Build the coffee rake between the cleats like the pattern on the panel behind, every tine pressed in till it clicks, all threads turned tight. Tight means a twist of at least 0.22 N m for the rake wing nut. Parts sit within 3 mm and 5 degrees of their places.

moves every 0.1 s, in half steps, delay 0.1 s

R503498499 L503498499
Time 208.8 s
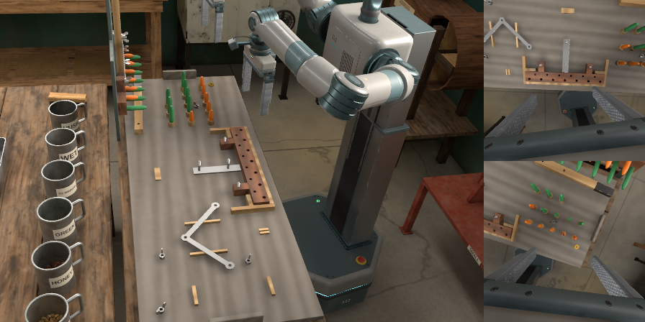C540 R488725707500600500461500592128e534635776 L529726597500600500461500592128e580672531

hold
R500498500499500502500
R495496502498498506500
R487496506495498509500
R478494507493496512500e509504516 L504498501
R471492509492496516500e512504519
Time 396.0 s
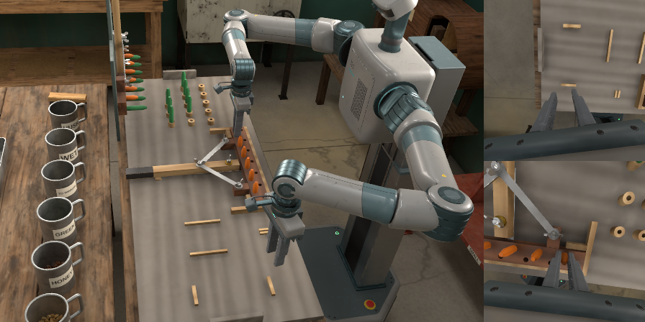C540 R519786634500600500479500598016e513720719 L544757468500600501460499592034e627692453

R502498502
R502494502
hold
hold
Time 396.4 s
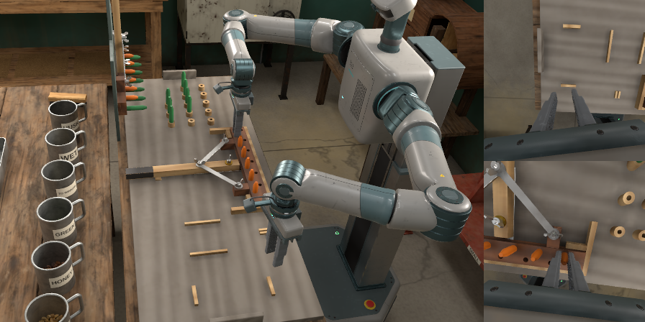C540 R519786634500600500479500598016e513720719 L543758468500600501460499592034e627693453

hold
R502494502
hold
R502494502500500500515
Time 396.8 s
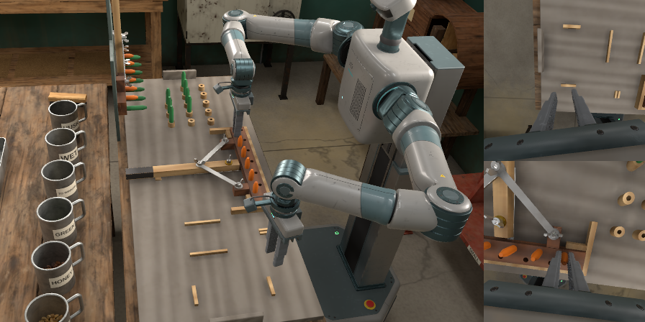C540 R519786634500600500479500598016e513720718 L543757468500600501460499592034e627693453

hold
hold
hold
R502478502
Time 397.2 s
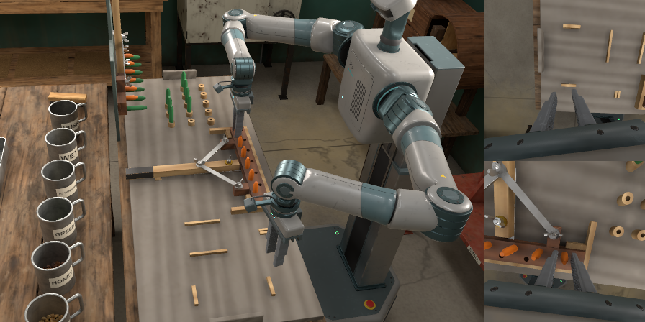C540 R519785634500600500479500598031e513719718 L543757468500600501460499592034e627693453

R499440504
R492412509
R478410521
R457434539
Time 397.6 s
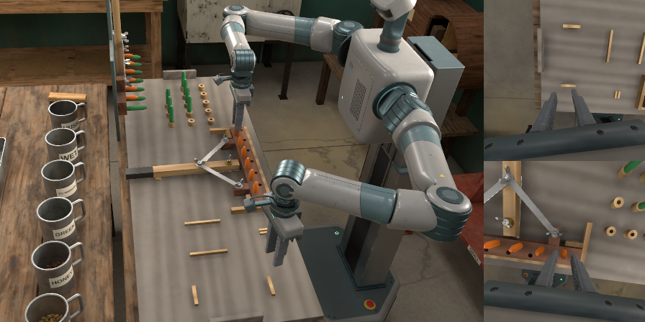C540 R517774635500600500479500598031e513713719 L543757468500600501460499592034e627693453

R433462557
R417486571e529486558
R405496577e530494558
R403500579e528494550
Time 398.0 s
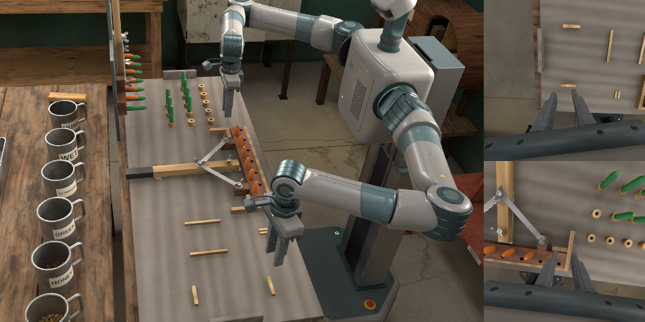C540 R504769645500600500479500598031e517709729 L543757469500600501460499592034e627692453

R403502581e527498545
R403502581
R403502581
R403502581
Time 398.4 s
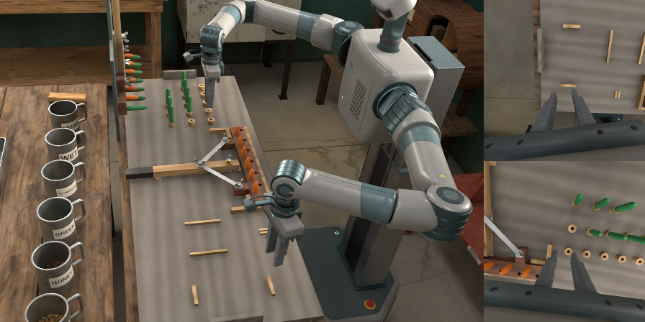C540 R487770658501600500479500598031e522709736 L543757468500600501460499592034e627693453

R403504579
R420502565
R452500540
hold
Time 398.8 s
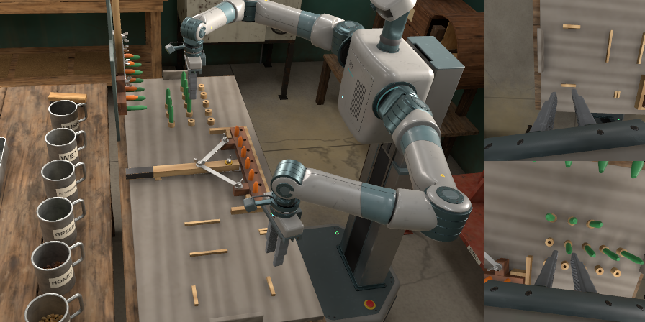C540 R473770669501600500479500598031e523709738 L543757469500600501460499592034e627693453

hold
R502498500
hold
hold
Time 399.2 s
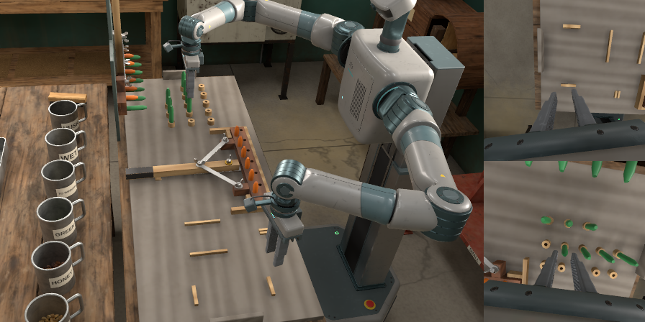C540 R473770670500600500479500598031e523709738 L543757468500600501460499592034e627693453

hold
R502522502
R502544502
R502562502
R502564502
R502546502
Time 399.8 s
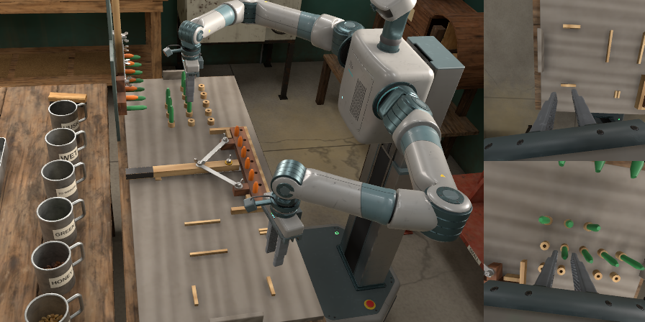C540 R473778670500600500479500598031e523713738 L543757468500600501460499592034e627693453

hold
hold
R502498502500500500470
hold
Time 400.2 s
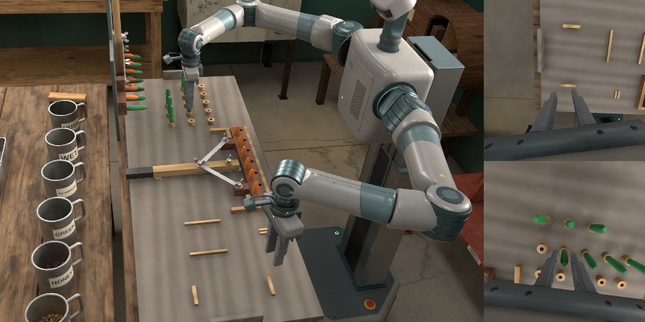C540 R473782670500600500479500598031e524714738 L543757469500600501460499592034e627693453

hold
hold
R502490500
R502454498
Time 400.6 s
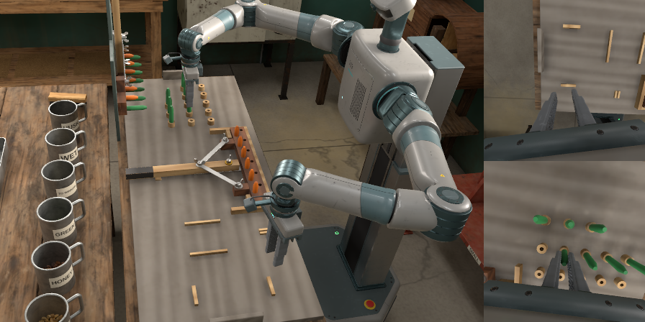C540 R472782670500600500479500598016e524714738 L543757468500600501460499592034e627693453

R505414495
R516400476e490452490
R533414453
R550444423500500500500
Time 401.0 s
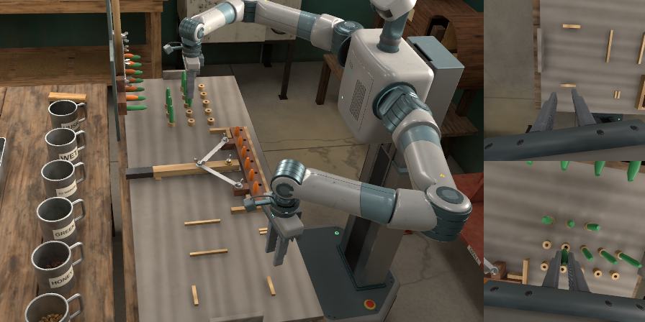C540 R475768667500600500479500598016e522708737 L543757469500600501460499592034e627693453

R562468401
R569484386
R573488383
R573488383
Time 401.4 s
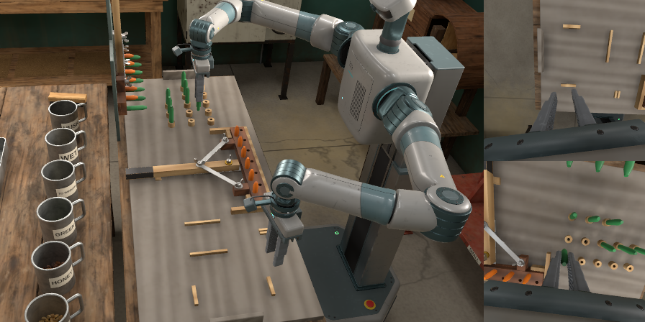C540 R485764649499600501479499598016e516706727 L543757468500600501460499592034e627693453

R573488383
R573490383
R573490383e463492400
R573490383e466492393
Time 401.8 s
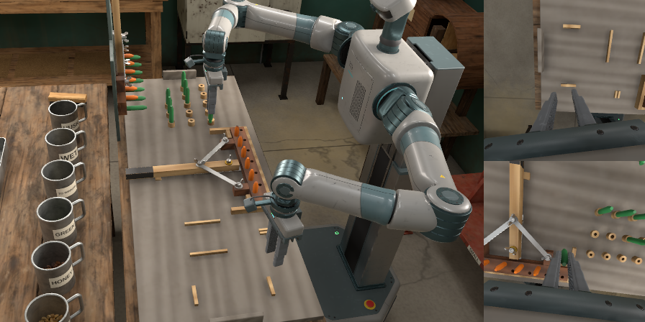C540 R497762628499600501479499598016e510705711 L543757468500600501460499592034e627693453

R573488383e470486391
R575490383e474492382
R573488383
R573488383
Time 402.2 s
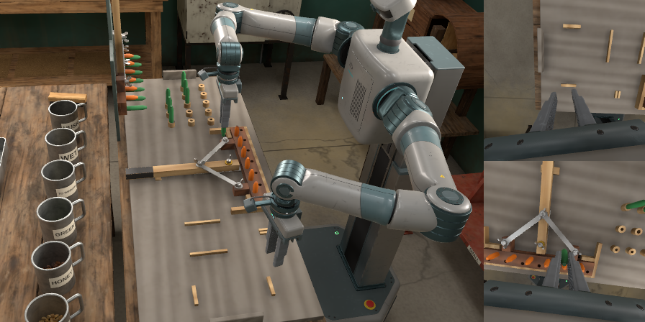C540 R509761608500600501479499598016e505703692 L543757468500600501460499592034e627693453

R573488385
R573490385
R573490385
R573490383
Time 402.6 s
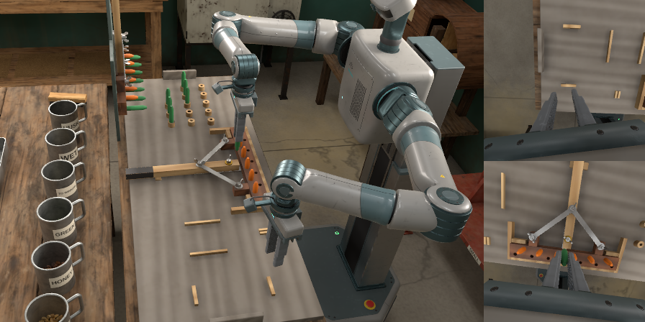C540 R521759588500600501479499598016e504702670 L543757468500600501460499592034e627693453

R573488383
R573490387
R570496392
R561514405
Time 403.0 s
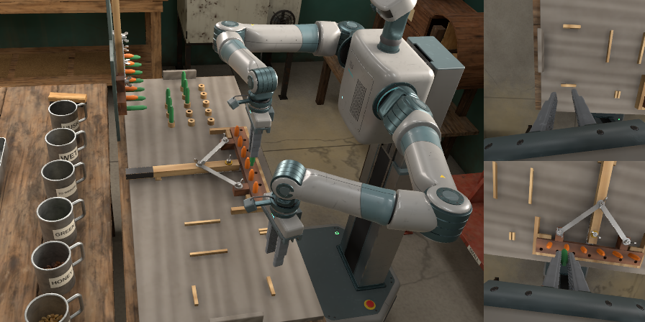C540 R533758568500600501479499598016e508700648 L543757468500600501460499592034e627693453

R550532421
R539556442
R528566456
R519552475
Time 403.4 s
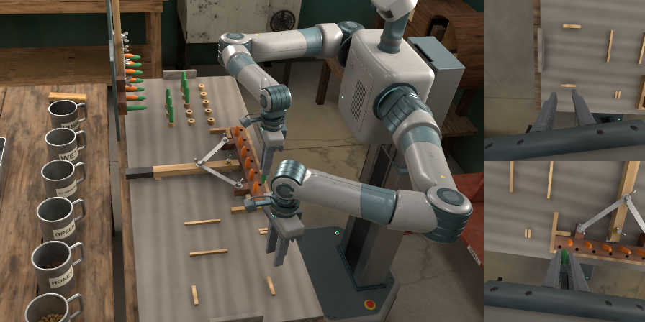C540 R541766556500600501479499598016e512704635 L543757468500600501460499592034e627693453

hold
hold
hold
hold
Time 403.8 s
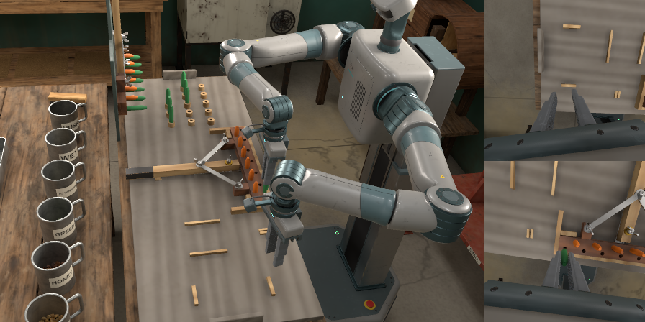C540 R542769554500600500479500598016e513706634 L543757468500600501460499592034e627693453

hold
R503516505
R503534507
R505544507
R503538505
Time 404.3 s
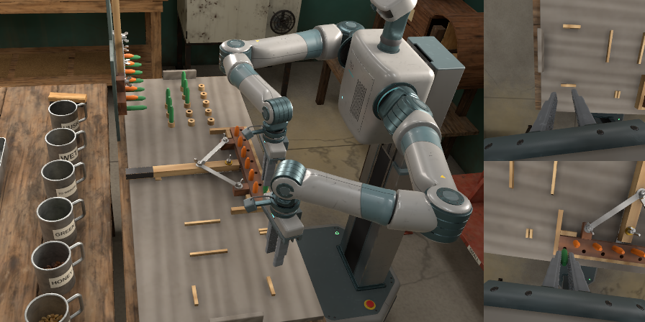C540 R542773554500600500479500598016e513709634 L543757468500600501460499592034e627693453

R502534502
R502534502
R502536502
R502534502
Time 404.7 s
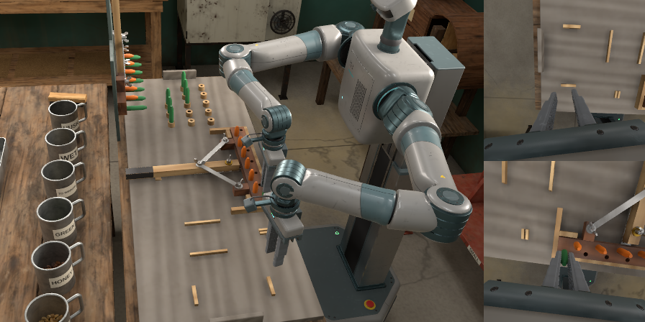C540 R542779555500600500479500598016e513713634 L543757468500600501460499592034e627693453

R502528502
R502524502
R501510504
R501494504
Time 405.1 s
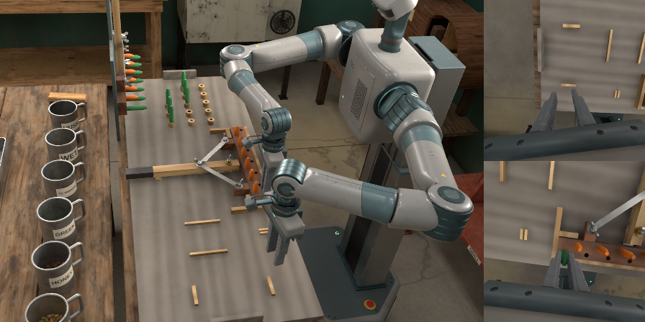C540 R542780555500600500479500598016e513713634 L543757469500600501460499592034e627692453

R501492504
hold
hold
hold
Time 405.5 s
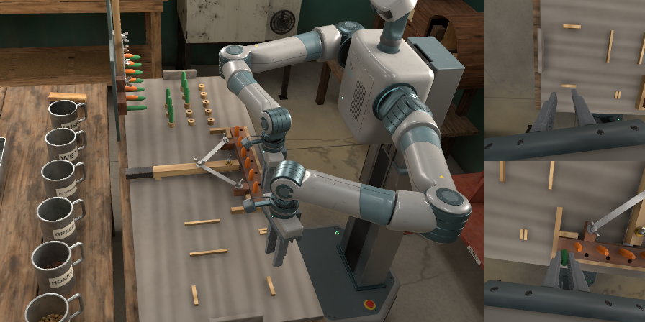C540 R542780555500600500479500598016e513713634 L543758468500600501460499592034e627693453

R502492502
hold
R502494502500500500515
hold
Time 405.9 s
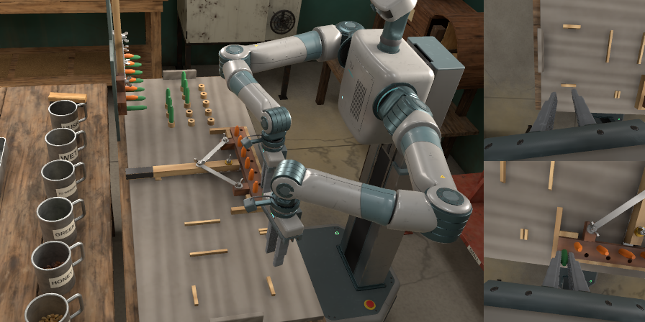C540 R542779555500600500479500598018e512712635 L543757468500600501460499592034e627693453

hold
hold
R502476502
R502432502
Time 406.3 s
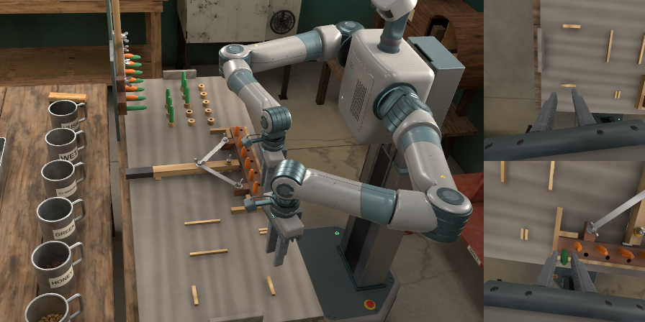C540 R542778555500600500479500598031e512712634 L543757468500600501460499592034e627693453

R496400510
R486396522
R468422543
R446456566
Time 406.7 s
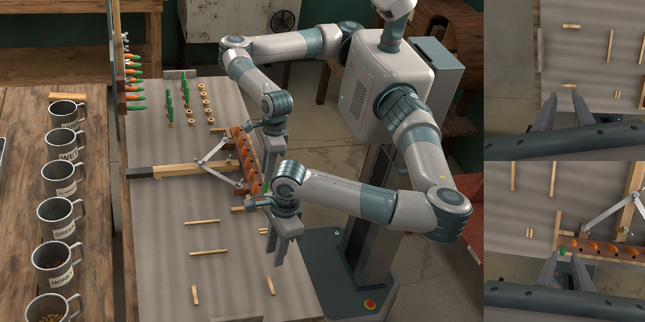C540 R540762557500600500479500598031e511702637 L543757468500600501460499592034e627693453

R428486585
R418500597
R415508601
R415508603
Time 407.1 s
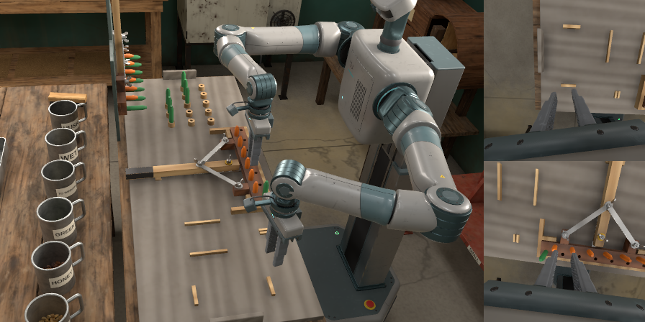C540 R527761572500600499479501598031e506702654 L543757469500600501460499592034e627693453

R415510603
R415510603
R415510603
R415510603
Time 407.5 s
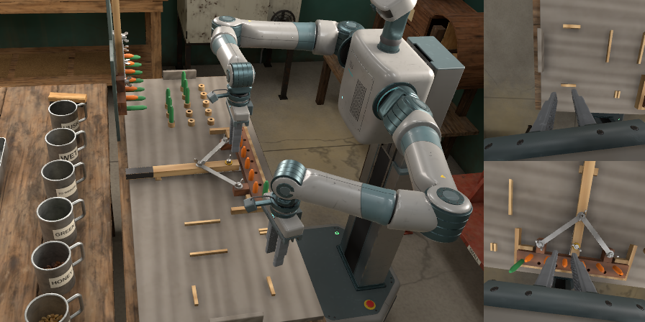C540 R512763589500600499479501598031e504704674 L543757468500600501460499592034e627693453

R413510603
R413510603
R413510603
R413510603
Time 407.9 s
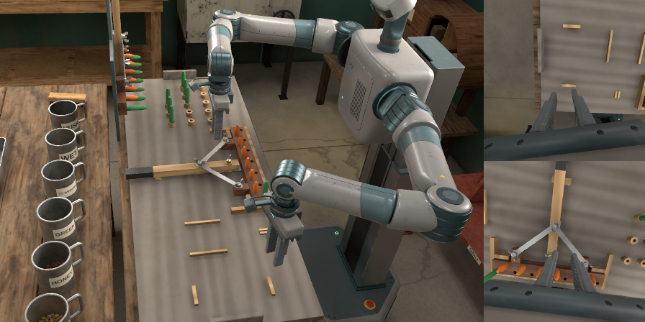C540 R497765606500600500479501598031e505706691 L543757468500600501460499592034e627693453

R415510603
R415510603
R415510603
R413510603
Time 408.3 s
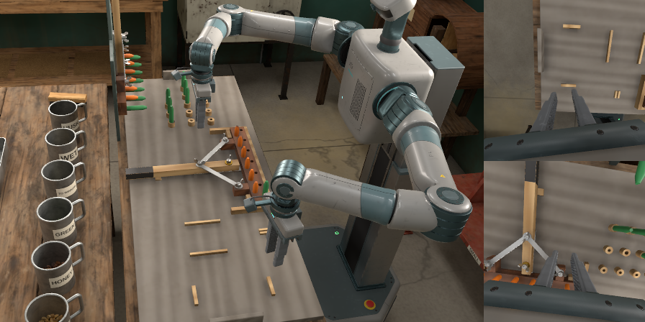C540 R482767623501600500479501598031e507707704 L543757468500600501460499592034e627693453

R413510605
R413510603
R413510603
R413510603
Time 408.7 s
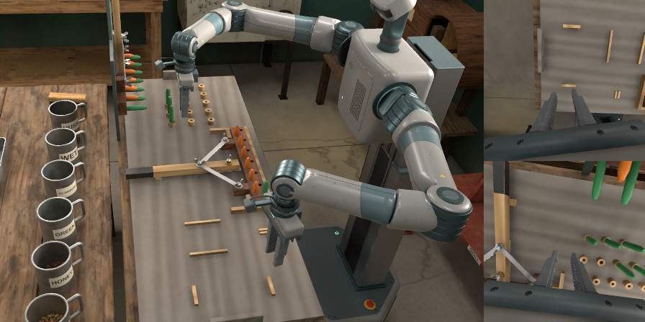C540 R467769640501600500479501598031e510708713 L543757468500600501460499592034e627693453

R430508585
R458504554
hold
hold
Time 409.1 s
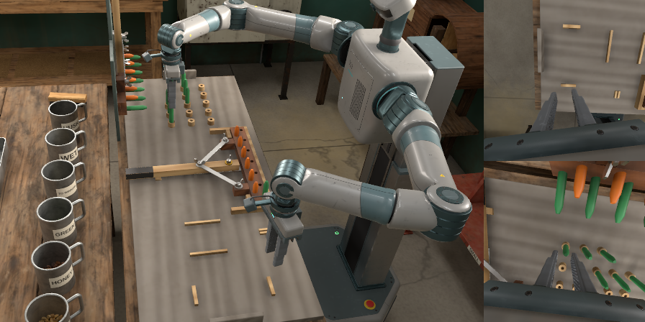C540 R457770651501600500479501598031e512708717 L543757469500600501460499592034e627693453

hold
hold
R502520502
R501544504
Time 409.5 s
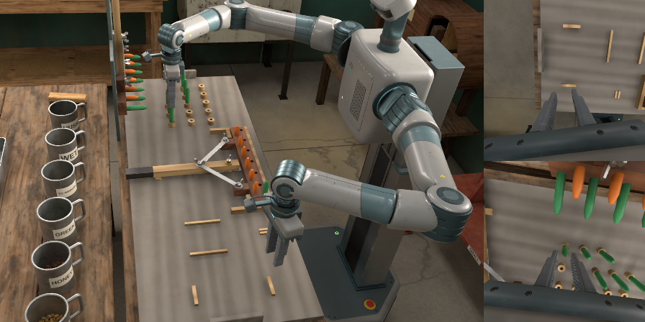C540 R457771651500600500479500598031e512709717 L543757468500600501460499592034e627693453

R501564504e500524498
R501564504e501528496
R502544502e501520496
hold
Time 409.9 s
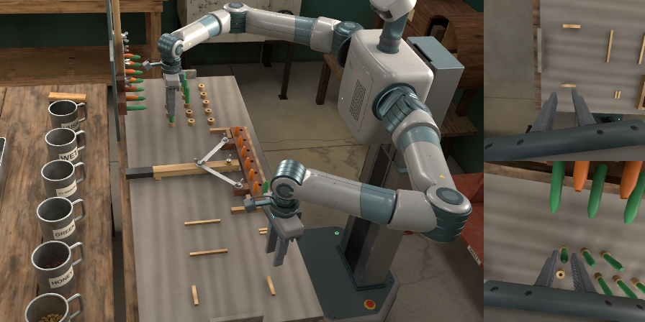C540 R457781651500600500479500598031e512713717 L543757468500600501460499592034e627692453

hold
R502498502500500502470
R502498502
hold
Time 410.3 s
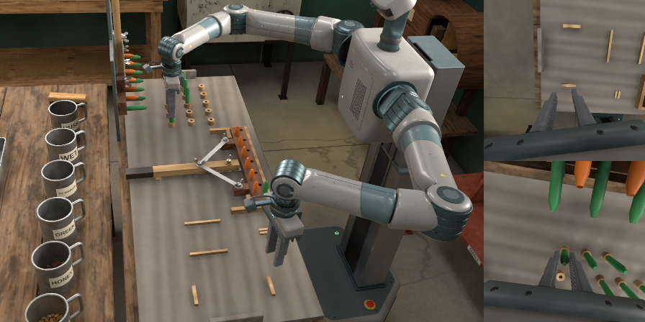C540 R457782651500600500479500598016e512713717 L543757468500600501460499592034e627692453

hold
R504490503
R504452501
R507412495
R524398478
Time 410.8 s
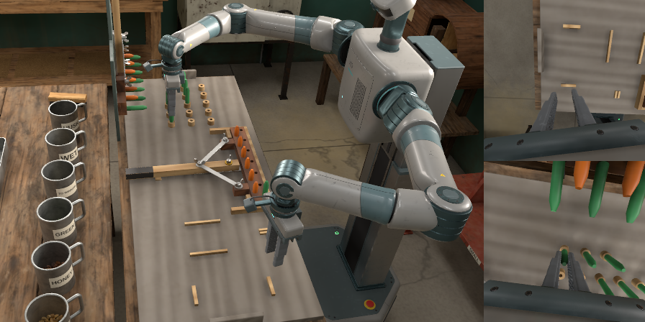C540 R458776651499600500479500598016e512710718 L543757468500600501460499592034e627692453

R546414459
R571444433
R586466415
R598482403
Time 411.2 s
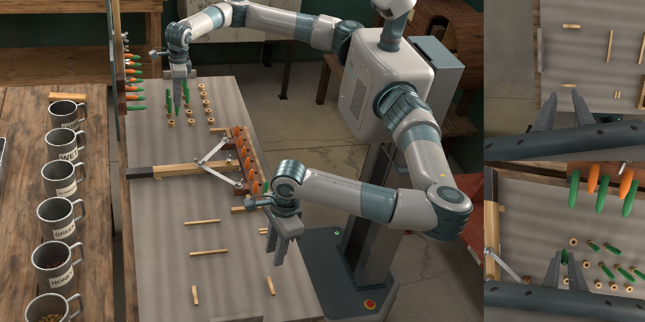C540 R467764641499600500479500598016e511705715 L543757468500600501460499592034e627692453

R603488400
R603488400e480492440 Le496498501
R603488400
R603486400
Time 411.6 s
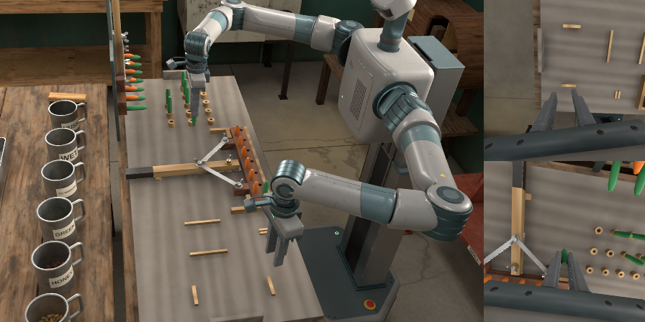C540 R484762624499600500479499598016e508704705 L543758468500600501460499592034e627692453

R603486400
R602486402
R602488402
R602488402
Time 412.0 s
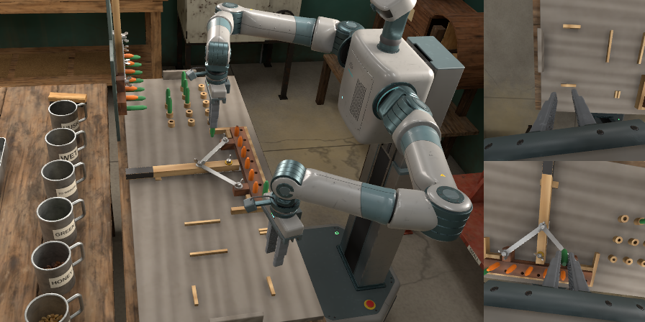C540 R501760607499600500479500598016e505703691 L543757468500600501460499592034e627692453

R603488400
R601486400
R600486402
R600488404e508484382
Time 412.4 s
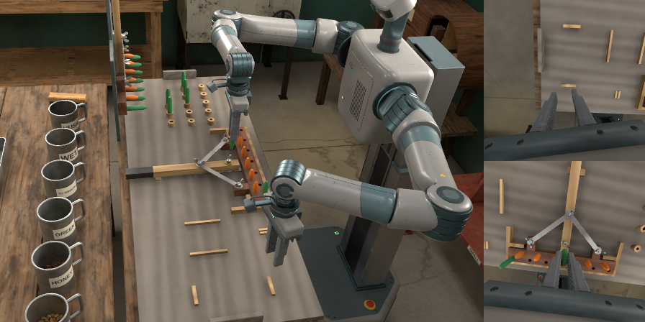C540 R518758589499600500479499598016e504701672 L543757468500600501460499592034e627692453

R597494407
R587510418
R573530431
R556554449
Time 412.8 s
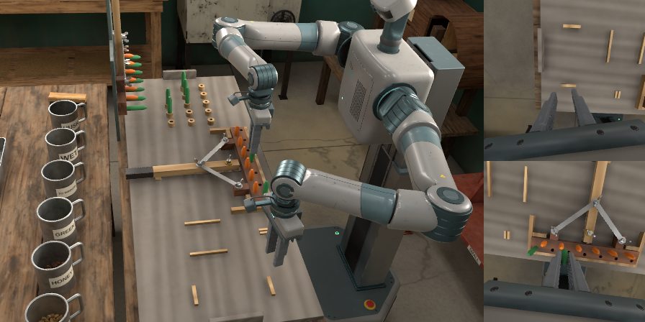C540 R533760574499600500479499598016e506700654 L543757468500600501460499592034e627692453

R541568462
R524554478
hold
R504506499
